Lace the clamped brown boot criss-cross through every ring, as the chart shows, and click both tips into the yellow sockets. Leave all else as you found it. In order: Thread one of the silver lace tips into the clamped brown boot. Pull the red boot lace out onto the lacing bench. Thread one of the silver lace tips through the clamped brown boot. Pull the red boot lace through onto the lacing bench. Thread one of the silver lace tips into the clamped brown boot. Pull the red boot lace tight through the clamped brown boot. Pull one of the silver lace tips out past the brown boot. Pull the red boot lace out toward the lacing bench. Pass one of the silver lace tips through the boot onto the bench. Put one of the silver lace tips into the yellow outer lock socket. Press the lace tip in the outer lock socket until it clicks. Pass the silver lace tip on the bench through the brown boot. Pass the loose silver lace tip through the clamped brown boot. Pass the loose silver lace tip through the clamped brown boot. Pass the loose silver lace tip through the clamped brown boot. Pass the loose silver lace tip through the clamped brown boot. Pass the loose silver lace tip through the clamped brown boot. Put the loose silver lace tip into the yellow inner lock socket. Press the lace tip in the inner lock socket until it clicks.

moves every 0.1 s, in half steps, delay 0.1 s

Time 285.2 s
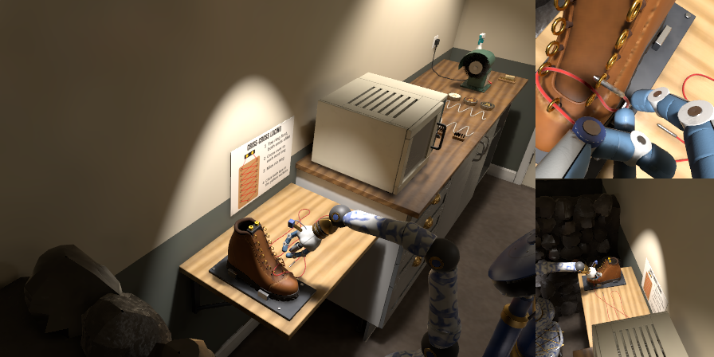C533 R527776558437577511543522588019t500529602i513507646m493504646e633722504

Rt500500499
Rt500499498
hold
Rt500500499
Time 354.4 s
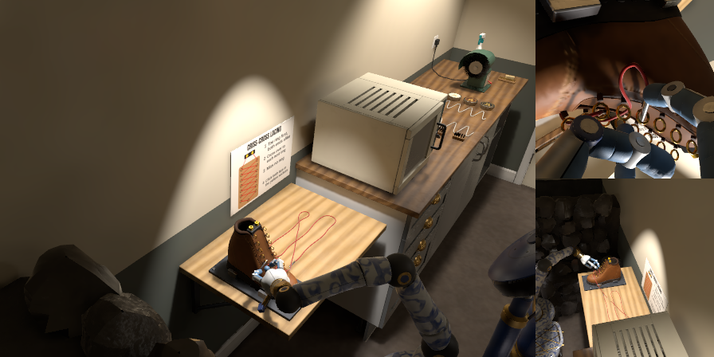C533 R511779537474546585450418529038t500528602i523513647m477514646e602733499

R502500510480468513500
R502502508488478509500
R497504507491486506500
R494506508
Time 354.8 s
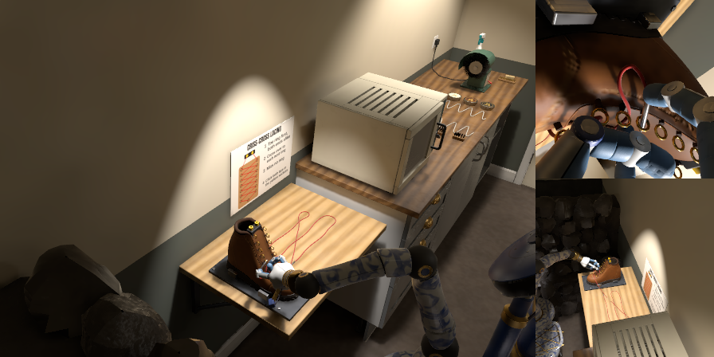C533 R511780538455552572451418529038t500528602i523513647m477514646e617726500

R494506508
R495504505
hold
R500500502497500503500
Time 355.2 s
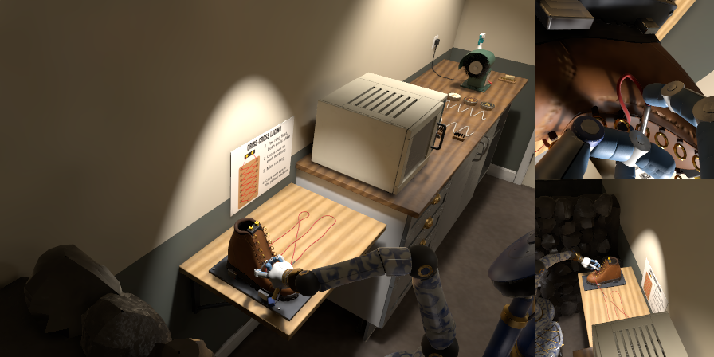C533 R510781540453553571451418530038t500528602i523513647m477514646e617726501

R503498503491502506500
R505496505486502509500
R506496507484502512500
R506494507481500515500
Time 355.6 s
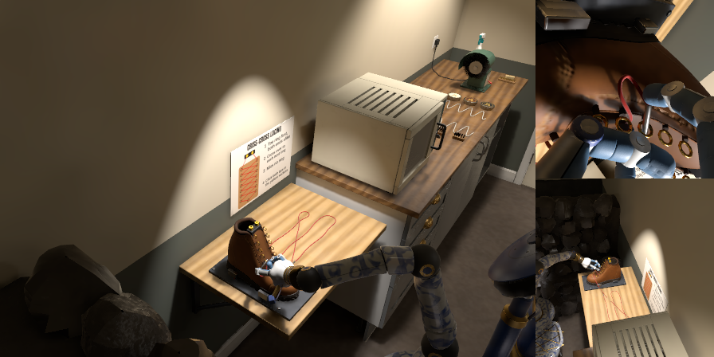C533 R510780540451556567456418536038t500528602i523513647m477514646e619726501

R506494507477498518500
R504492507476498520500
R503494505478500520500
R503494505481500517500
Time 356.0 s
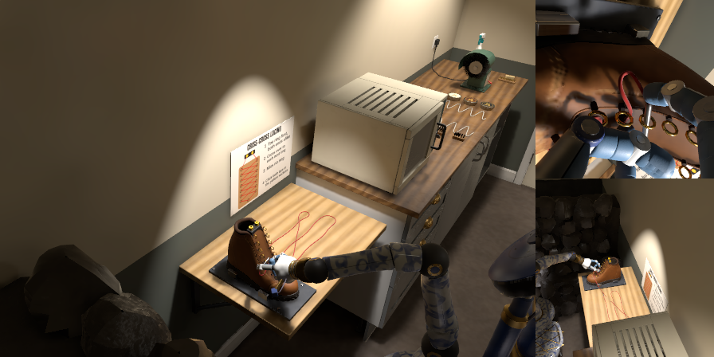C533 R511779541444559558466419548038t500528602i524513647m478514646e624724500

R503496505487500513500
R503498503492500508500
R500500502
hold
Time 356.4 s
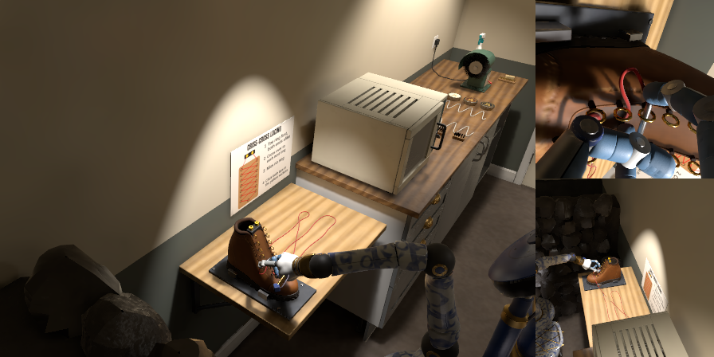C533 R511778542439559553473421555038t500528602i524513647m478514646e628723499

hold
R500500502495500503500
R499500504490500509500
R499500502488504511500
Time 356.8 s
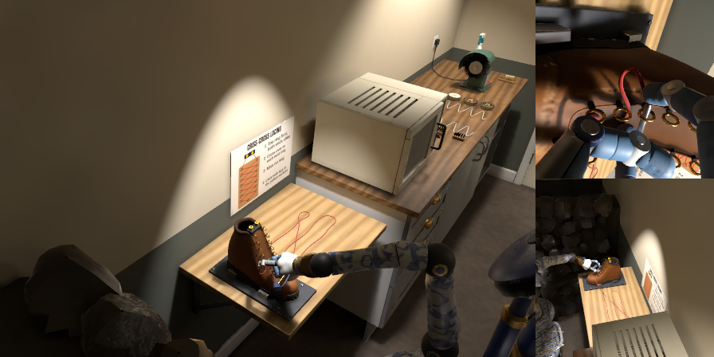C533 R511778542438559552474422557038t500528602i524512647m478514646e628723499

R498502500488508509500
R498504499486512509500
R499504496486512509500i499501500
R499504496486512509500i498502500
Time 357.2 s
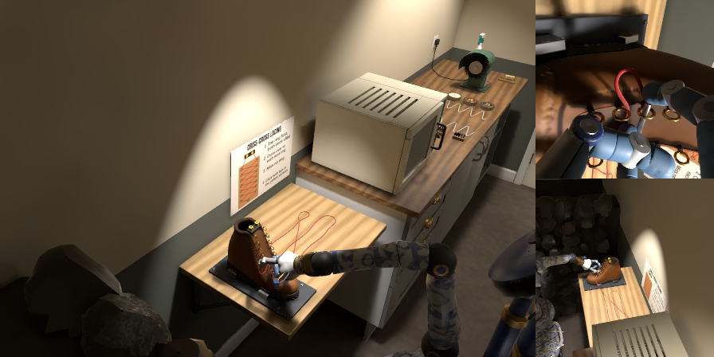C533 R511778541437559551484426565038t500528602i524512647m479516646e629722499

R497504497486512509500i498503499
R497504497483516508500i497504499
R497504495481520506500i496504499
R497504495483520506500i495504499
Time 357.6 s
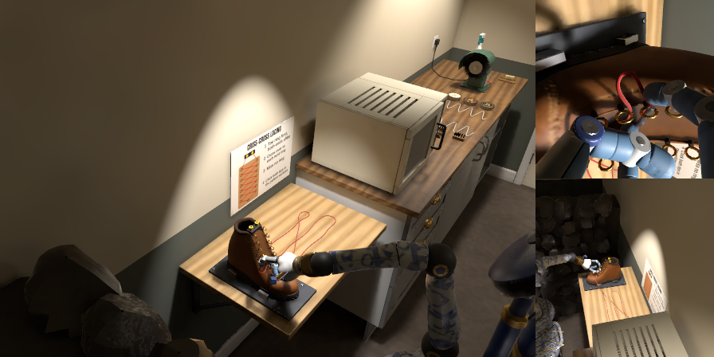C533 R511778540438560551495433574039t500528602i524513647m479516646e628723499

R497504497489516505500i494504499
Ri493503499
Ri492502499
R500504502498500500500i492501499
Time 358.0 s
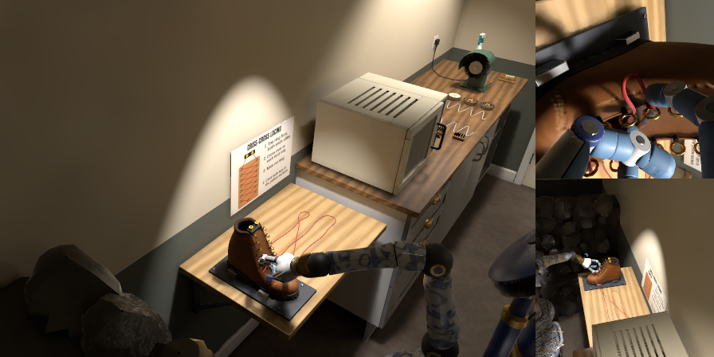C533 R511778539441562552503438578039t500528602i524514647m479516646e627723500

Ri491500498
Ri491499498
R501504504i491498497
R501500506i492498497
R504498507
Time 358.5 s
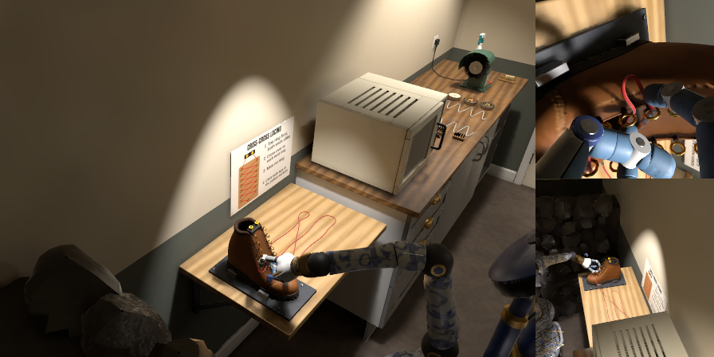C533 R511778539441562551503438578037t500528602i522513647m479516646e627723499

R506498509i494500497
R506498507i502501500
R503500505i506501502
R503500505
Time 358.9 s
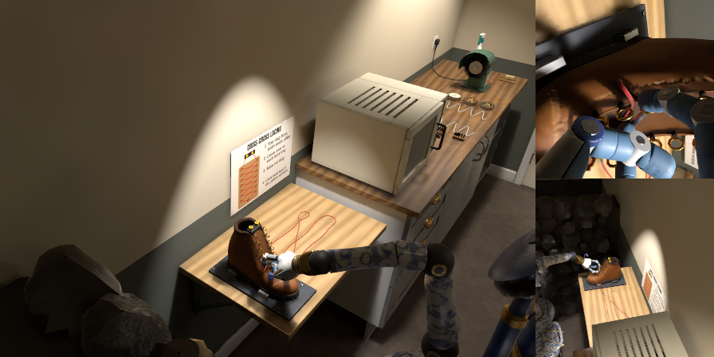C533 R512778541441562551503438579034t500528602i518512644m479513646e628723499

Ri505502502
Ri507503503
Ri509505504
Ri511507504
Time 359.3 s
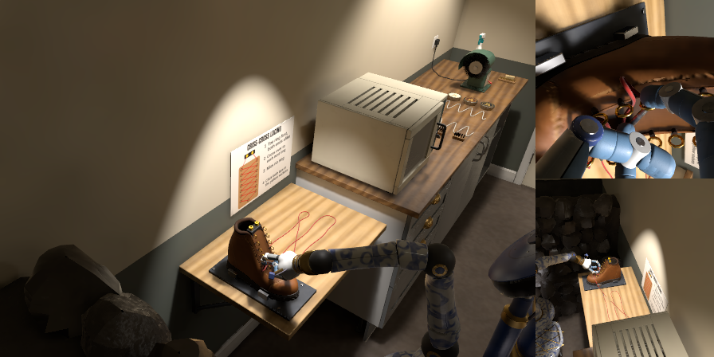C533 R512778541441562551503438579036t500528602i521512646m479513646e628723499

Ri512508504
R497502503i513509503
Ri512509503
hold
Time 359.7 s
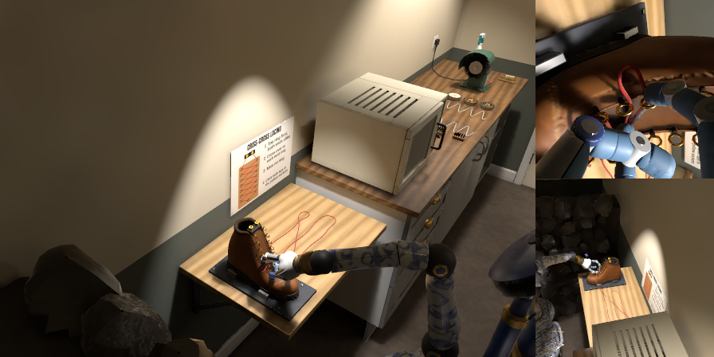C533 R512778541441562551503438578039t500528602i525514647m478513646e628723499

Ri508506502
Ri504504501
Ri501502501
R497502503i497499500
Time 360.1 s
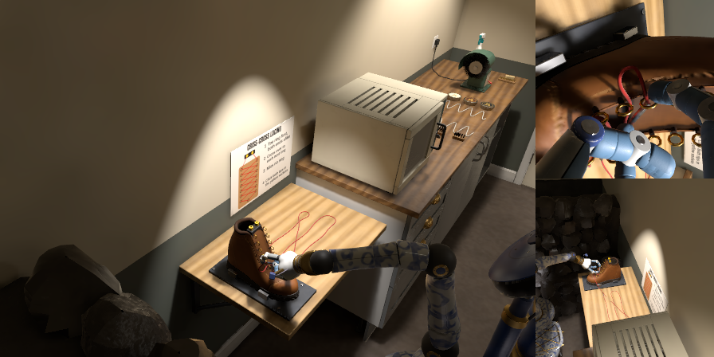C533 R512777541441562551503438578041t500528602i527516647m478513646e628723499

R498500499i494497500
R504496493i493496500
R514488489i493495499
R519484485503496497500i498498499
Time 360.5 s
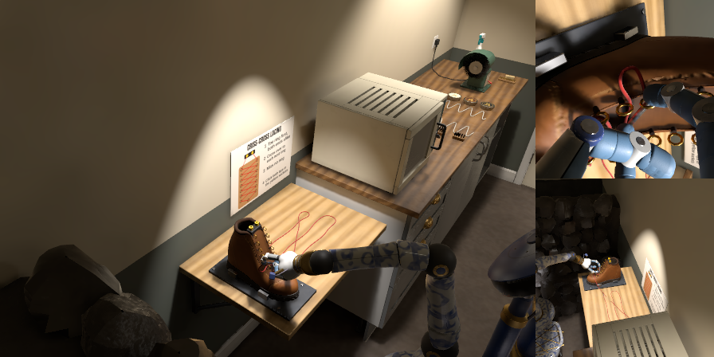C533 R513777540441562552503438579037t500528602i521513647m478513646e629722499

R514488491508488492500i502501499
R507494496515478486500i503502500
R502496501524466480500
R501496506533454474500
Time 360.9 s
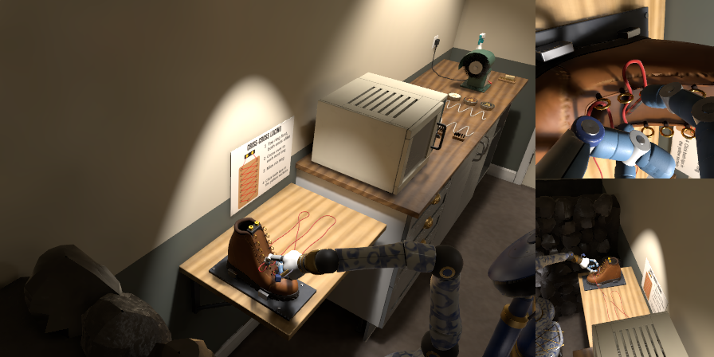C533 R515775538439562550490432573037t500528602i522512646m478513646e632722496

R500496508544442467500i501501500
R500496508551434465500
R500496508555430465500
R500494508558430466500
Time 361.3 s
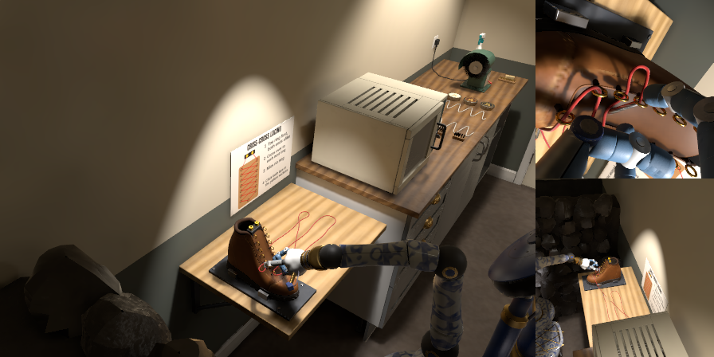C533 R515774540433561543450421535038t500528602i523513646m478513646e635721496

R498496509561430469500
R500496508563430471500
R500496508564432473500
R500496508564434477500
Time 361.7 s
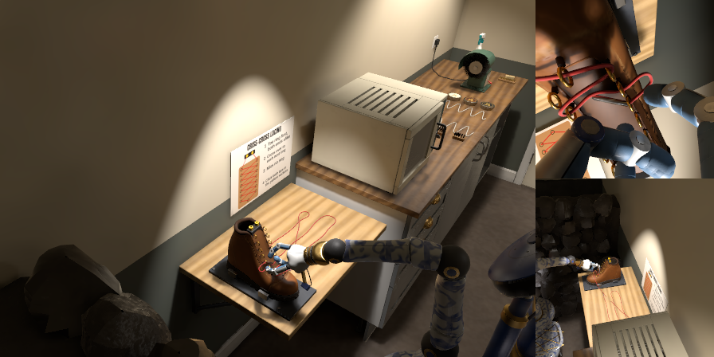C533 R515773541427559535432432471038t500528602i523514646m478513646e637721496

R500496508565436479500
R499496506559442482500
R499496504550452486500
R499498504539464491500
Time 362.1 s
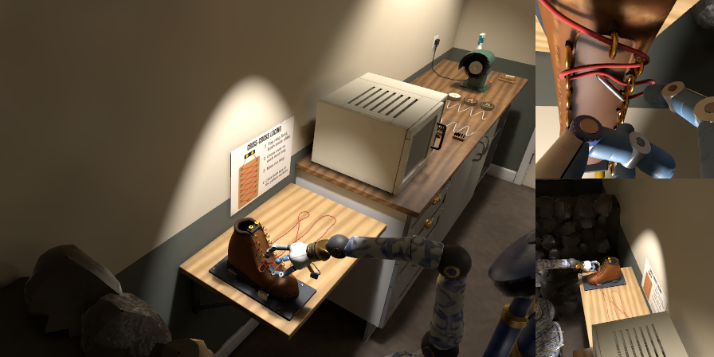C533 R514772542421555527448465422038t500528602i523514646m478513646e638721496

R499498502526476496500
R498498500514488497500
R500498500506494499500
hold
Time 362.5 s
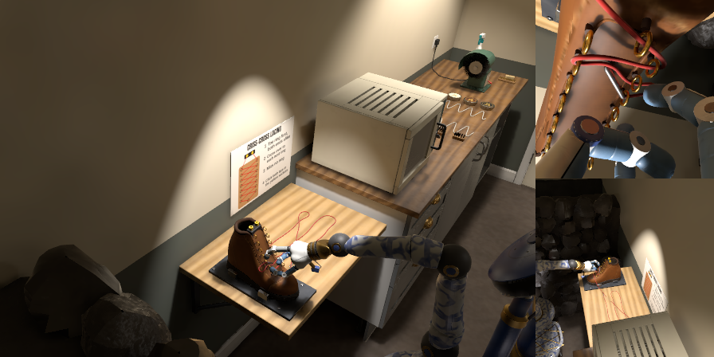C533 R514772543419554524460480411038t500528602i523514646m478513646e638721497

hold
R500500500
Ri495497501m505497501
hold
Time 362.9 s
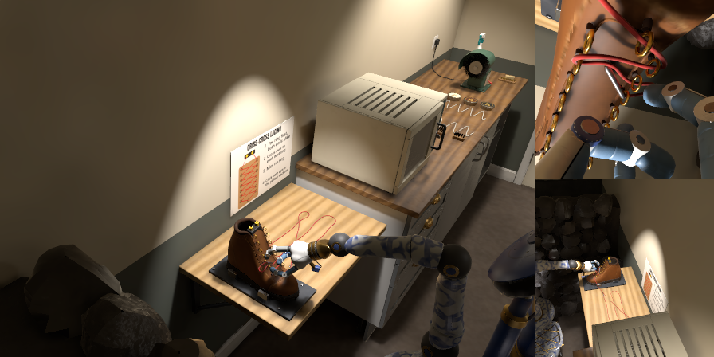C533 R514772543419554524460480410038t500528602i523514646m478513646e638721497

Ri495497501m505497501
Ri493496499m507496499
hold
hold
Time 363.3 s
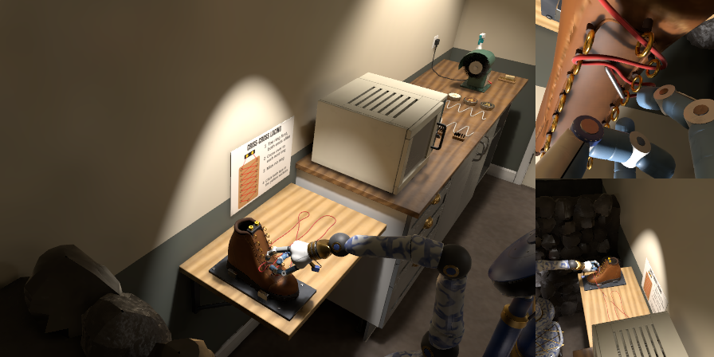C533 R514772543419554524460480410028t500528602i516510647m484510647e638721497

hold
hold
hold
hold
R503504503496496501500
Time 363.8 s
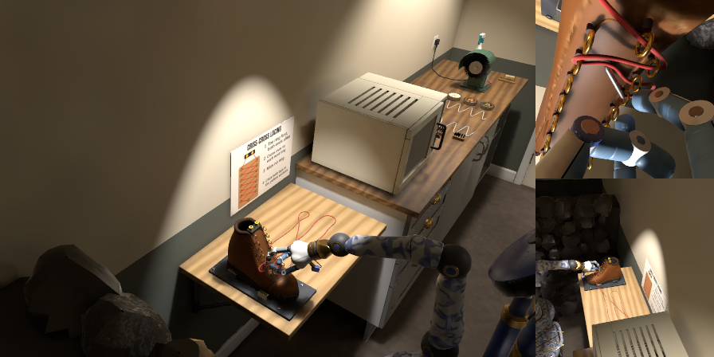C533 R514772543419554524460480410024t500528602i513508646m487508646e638721497

R503506505491490504500
R507512511485482508500
R508512515480476511500
R506510517480476513500e499506548
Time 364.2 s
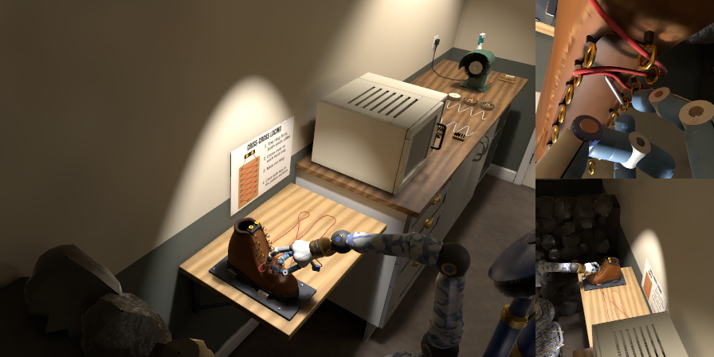C533 R515774544416553513469472409024t500528602i513508646m487508646e638721498

R501508514486482511500
R496508511494490508500
R491510506
R493506506498498500500
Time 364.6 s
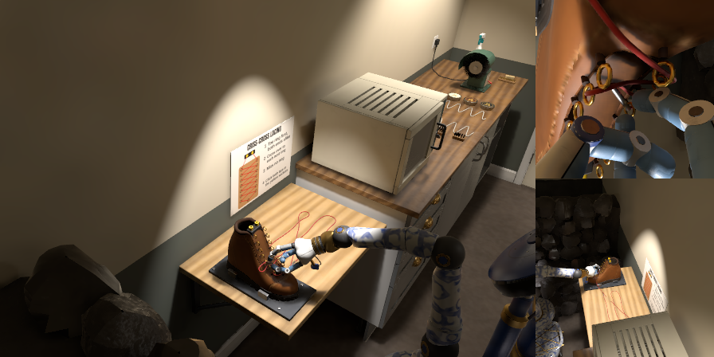C533 R515775546412548499481463409024t500528602i513508646m487508646e637722507

hold
R500500500
hold
hold
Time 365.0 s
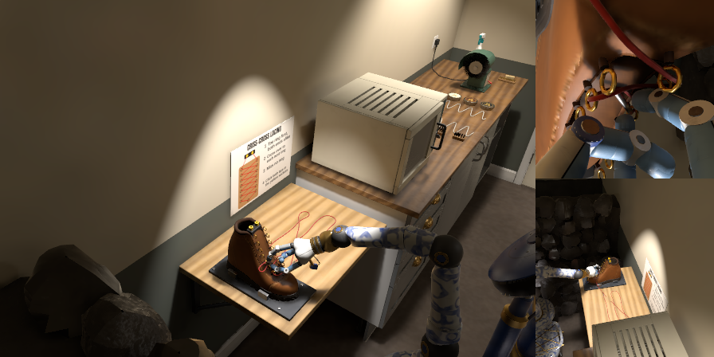C533 R514776547412548498481462409023t500528602i513508646m487508646e637723509

R498502500
R497504503
R495506503500500502500
R495506503
R494504501502500501500m499498501
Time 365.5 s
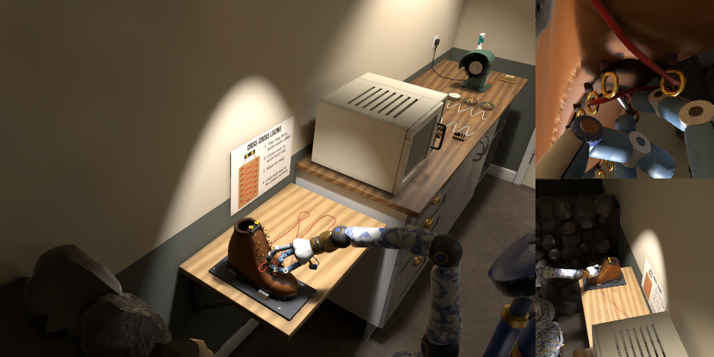C533 R514776547412547498482462409024t500528602i513508646m487509646e636723510

R492502502502500501500m499497502
R492502502503502503500m499495501
R491502504501502504500m498494502
R492502502501502504500m498497501
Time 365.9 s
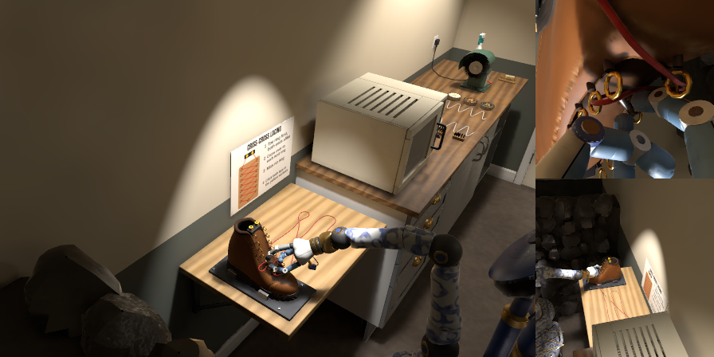C533 R513777548411545500482463409022t500528602i513507646m486506647e637723510

R496498501501502504500i501501501m500501500
R498498500i502502502m501504499
Ri503503503m501504499
Rt500500499
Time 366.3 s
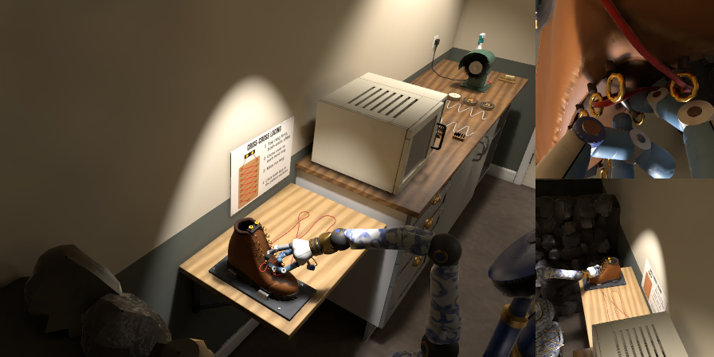C533 R513776548410543500482463409022t500528602i513507646m487506647e637723511

Rt500500498i504503503
Ri504504502
R498500499498500499500i504504501
R496500499495500495500i505504500
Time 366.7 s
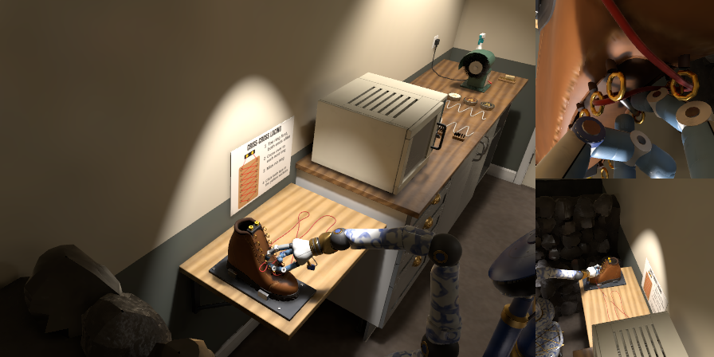C533 R513776548410543500482463409023t500528600i513508647m487508647e637723511

R496500499494500493500t500500501
R498500499494500491500t500500502i505505500
R500500498494500491500i504504500
R500500498494500493500i503505501
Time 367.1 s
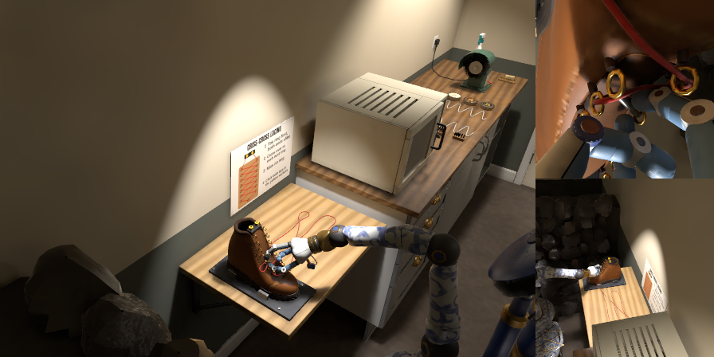C533 R512776548412548498480460410024t500528601i514508646m487508647e636723511

R500502498497500495500i502504503
Ri498502502
Ri495500501
hold
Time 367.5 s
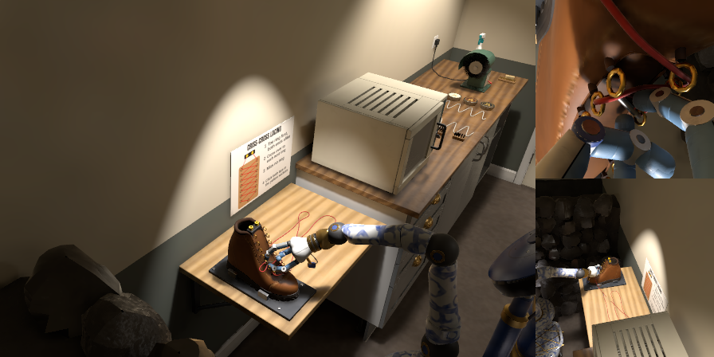C533 R512776548414550497479459411024t500528602i514508647m487508647e635724512

R498500499i496500500
R498500499497500497500i499500500
R498500500495500495500i502501501
R499500502494500493500i505503501
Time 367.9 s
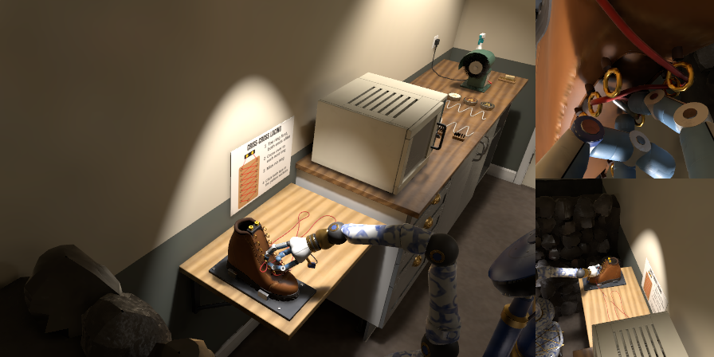C533 R512776548414551497479459411021t500528602i510506646m487508647e635724512

R499500502494500491500t500500499i507503501
R498500500494500491500t500500498m499499500
R499500502496502493500i507503500m499498500
Rm498497501
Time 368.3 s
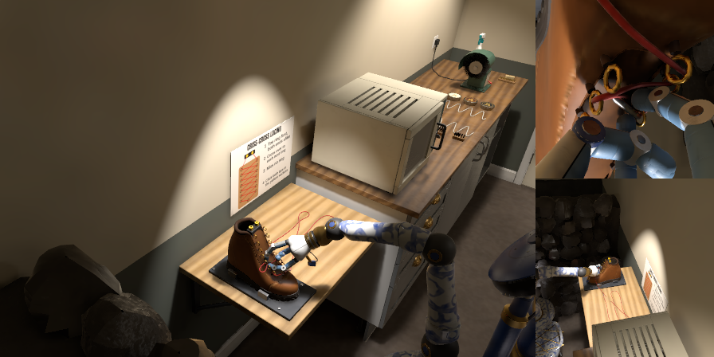C533 R512776548417556494476456413024t500528601i515507646m487509646e633724513

R499502502500500498500t500500501i503503501m498495501
Rt500500502i500503502m497494501
hold
hold
R499502502501502504500
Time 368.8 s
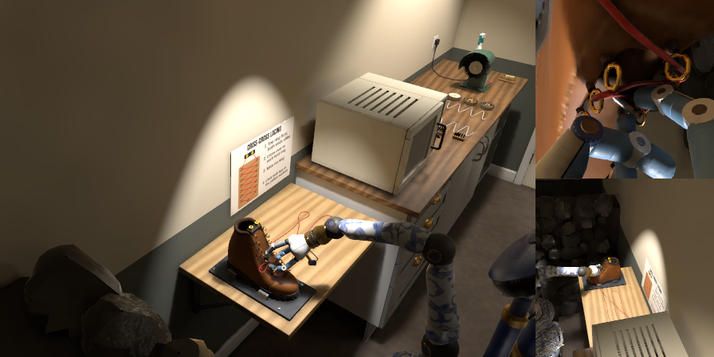C533 R512776548418557494476456413025t500528602i516508647m487509647e633724513

R500502502504502507500
R500500502506502509500
R499500502506502509500
R497500503508502508500
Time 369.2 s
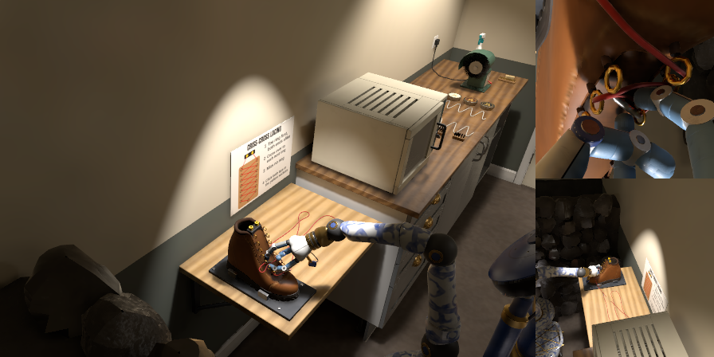C533 R513776548416554496477457413024t500528602i516508647m487507647e634724512

R496500501509502510500i495498498m499503499
R496500501509502510500i493497498m498505499
R498500500506502509500i492497497m498507499
Ri495498498m499503500
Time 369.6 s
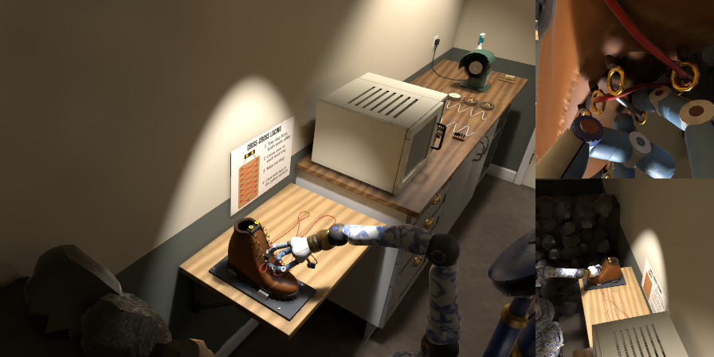C533 R512776549412548499479461410023t500528602i513507646m487507646e635723511

R500500500502500501500i501501501m500499501
Ri504502502m501497501
hold
Ri503501501m501498500
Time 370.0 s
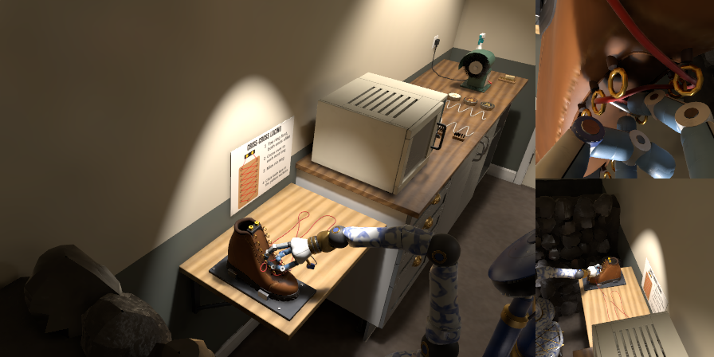C533 R512776549411546501480462410022t500528602i510507646m486510647e636723511

hold
Rt500500497
R502498500i503500500
Rt500499497
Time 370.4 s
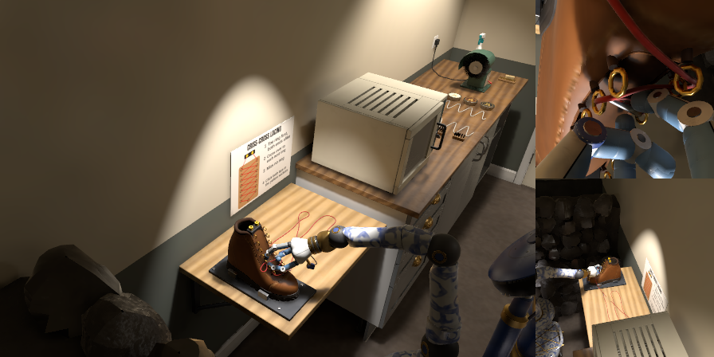C533 R512776549411546501480462410023t500528601i512508647m487508647e636723511

R502498500i502500500
Ri499500500
Rt500500501i499500500
hold
Rt500501502
Rt500501502i498499500m501499500
Rt500501502
hold
Rt500500501
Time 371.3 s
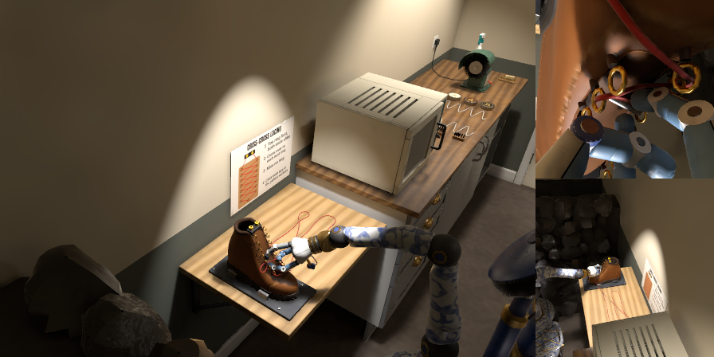C533 R512776549411546501480462410022t500528602i512507647m488507647e636723511

hold
hold
Rt500500499
Rt500500499
Rt500500501
Rt500500501
Rt500499498
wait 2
R500498500502500501500t500500499
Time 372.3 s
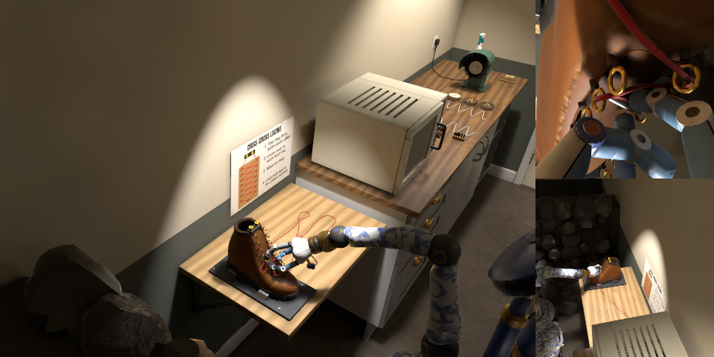C533 R512776549411546501480462410021t500528601i512507647m488507647e636723511

R500500500503502503500
R500500498t500500501
R499500496499502504500t500500501
R497500497501502504500t500501502
